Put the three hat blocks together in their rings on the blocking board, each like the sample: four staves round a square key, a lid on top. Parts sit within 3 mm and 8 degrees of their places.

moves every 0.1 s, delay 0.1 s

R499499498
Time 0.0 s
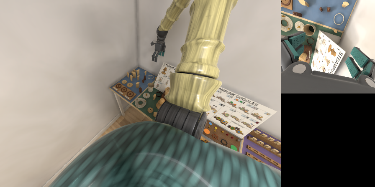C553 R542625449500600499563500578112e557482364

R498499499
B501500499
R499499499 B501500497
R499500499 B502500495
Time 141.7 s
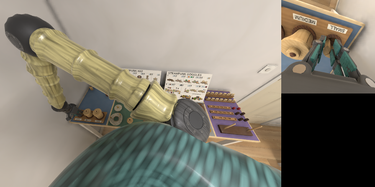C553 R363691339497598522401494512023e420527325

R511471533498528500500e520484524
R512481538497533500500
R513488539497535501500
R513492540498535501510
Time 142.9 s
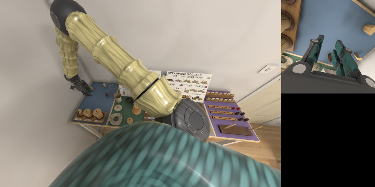C553 R378677386512599505500495600033e439524352

R513504540501535502500
R512505539501535503500
R512506539501535503500e509514516
R513507540502535502500e508516515
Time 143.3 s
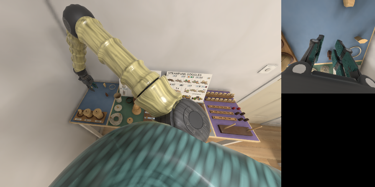C553 R383678401511599501545494589033e442529358

R513508540502534502500
R512508540502534502500
R512508539503535501500
R512510538503534501500
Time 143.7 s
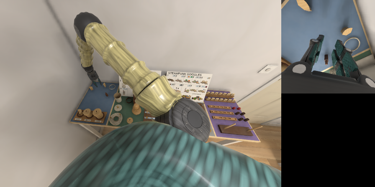C553 R388682420507600498587495548033e445536364

R511511537503532501500
R511511532502528501500
R508509523502520500500
R504506514502512500500
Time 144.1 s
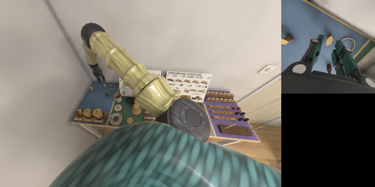C553 R393686434506600498600494507033e446546368

R501502504501505500500
hold
R500499499
hold
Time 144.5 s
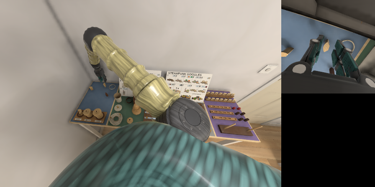C553 R395688439505600499599494491033e446549369

R500504500
R500511500
R500516500
R500518500
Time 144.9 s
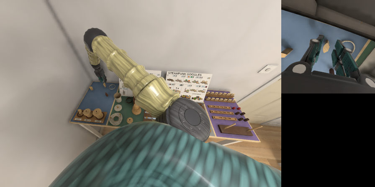C553 R395690440505600499599494491033e446551369

R500516500
R500513499501501500500
R500507499
R500502499
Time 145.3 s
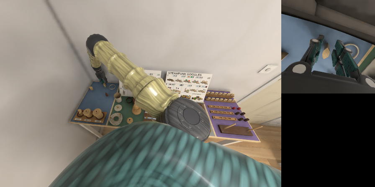C553 R395697440506600499599494491033e445557369

hold
R500500500500500501478
R500500500
hold
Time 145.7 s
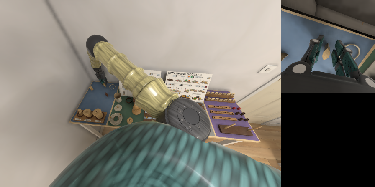C553 R395698440505600500599495490033e445558370

hold
hold
hold
hold
R498493495500498500500
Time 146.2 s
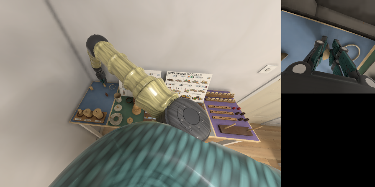C553 R395698440505600499599495490017e445558370

R496486489500495500500
R490481477500490499500
R486481464500485499500
R482481457500481500500
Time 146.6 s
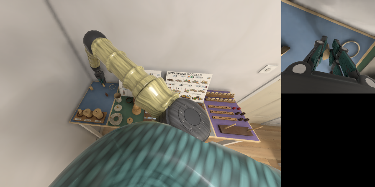C553 R393695436505600500600495496017e444551367

R481482453500480500500
R481484453499480499500
R481485453499480499500
R480485453499480500500
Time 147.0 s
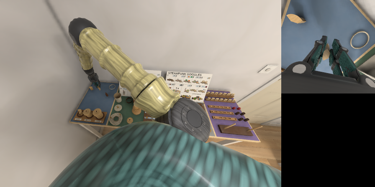C553 R385686416505600502596495527017e439538359

R480485453500479500500
R481486452500479499500
R481487452500479499500
R480487453499480500500e494483482
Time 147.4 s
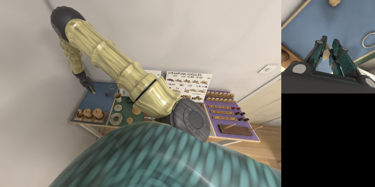C553 R376680395504600503583495555017e434528349

R480488452499480500500e495485484
R480489453499479500500e494486481
R480490452499479500500e492489480
R480491452500479500500e492490480
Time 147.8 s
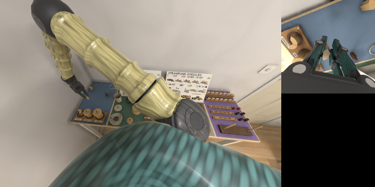C553 R368675375503600504562495578017e431521339

R480493451500479500500
R481496451499479500500
R480499452499479500500
R480507455500480500500
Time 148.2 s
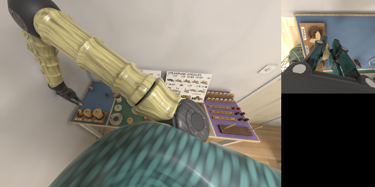C553 R359672354502600504535495594017e427517331

R482517459500482500500
R489531474500489500500
R496541490
R500538499499499501500
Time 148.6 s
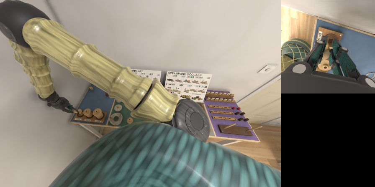C553 R352677338501600504511495599017e421523323

R501526501
R501512501
hold
R500500500
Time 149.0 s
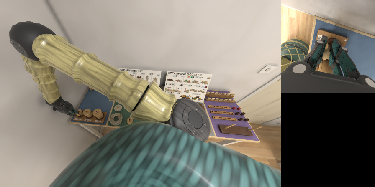C553 R352691337501600503509496600017e418533324

R500500500
hold
R500501502
R501503503
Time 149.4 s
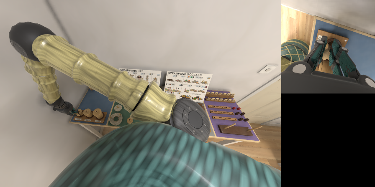C553 R352691337501600504509496599017e418533324

R501504504
R500503503
R500503502
R500503500
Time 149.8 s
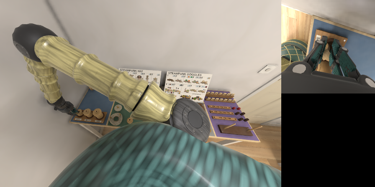C553 R352693339501600504509496599017e418534325

R500504500
R500505500
R501505500
R500504500
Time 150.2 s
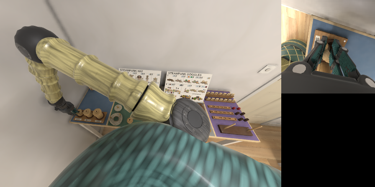C553 R352695339501600504509496599017e418536326

hold
hold
R500500500
hold
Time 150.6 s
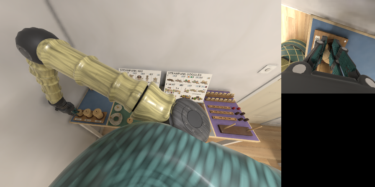C553 R352695339501600504509496599017e417537326

hold
hold
R500500500500500500515
R500500500500500500506
hold
